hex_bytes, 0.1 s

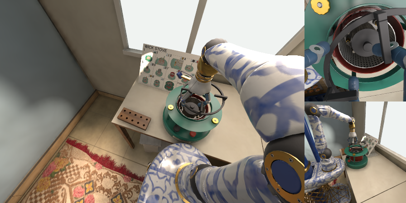R 190 453 313, 1 100 0, 90 -1 44, 68, tips 0 -49 146, 35 16 145, -34 16 145. Base. Camera 1514, 0 83 56, 100 1 0

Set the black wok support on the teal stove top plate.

80B796859800800800A0F800800800800800800800800800800800800
